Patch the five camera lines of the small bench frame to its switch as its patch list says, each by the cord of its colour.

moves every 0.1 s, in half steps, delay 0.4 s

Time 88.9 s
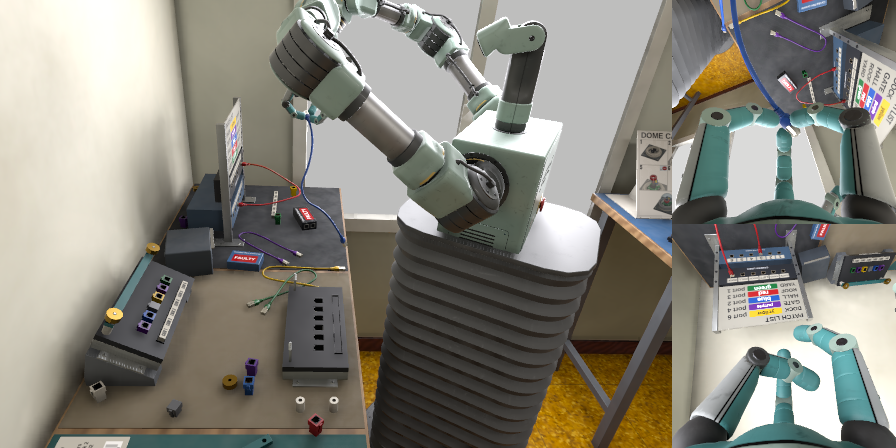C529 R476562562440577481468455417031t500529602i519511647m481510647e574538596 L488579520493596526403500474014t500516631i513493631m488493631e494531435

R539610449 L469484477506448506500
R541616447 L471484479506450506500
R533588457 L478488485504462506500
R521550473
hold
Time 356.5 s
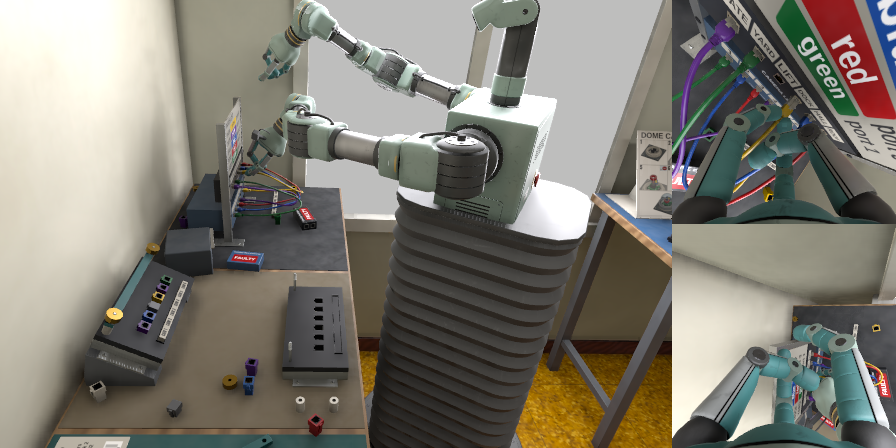C529 R450572611440571537560571462031t500528603i518510647m482511647e546565601 L442635572437577492422438512016t500472600i510494647m493497646e491585506

Lt500499502
hold
L502498496t500501498
L506498496
L508498496
L508498498500502500500
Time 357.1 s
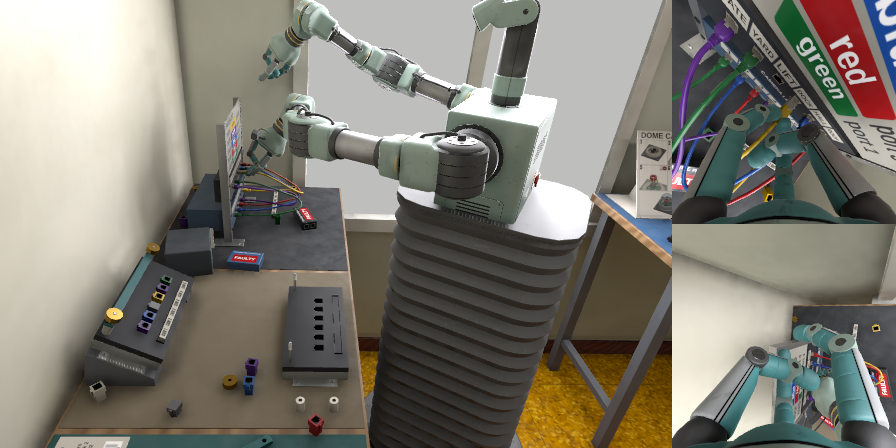C529 R450572611440571537560571462031t500528603i518510647m482511647e546565601 L442635572437577492422438512017t500472602i510493647m493496646e491585506

L508498498
hold
hold
hold
hold
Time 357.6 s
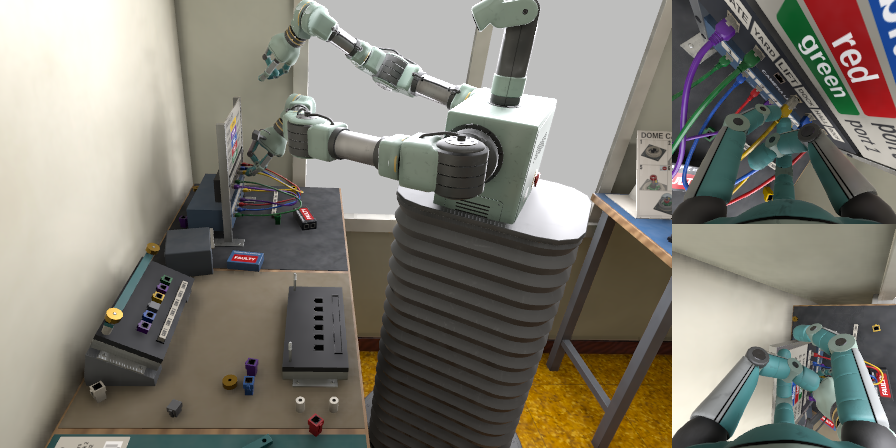C529 R450572611440571537560571462031t500528603i518510647m482511647e546565601 L443635572437577492423438513016t500472600i510493647m493496646e491585506

L500498496500500498500
L498498496498502498500
L494498496
L494496496
L496496496
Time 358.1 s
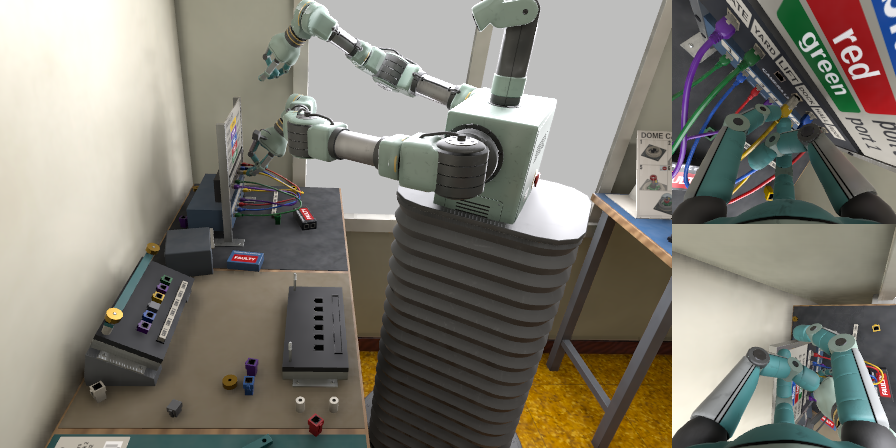C529 R450572611440571537560571462031t500528603i518510647m482511647e546565601 L443635572437577493423438513016t500473600i510493647m493496646e491585506

hold
hold
hold
hold
L496496494
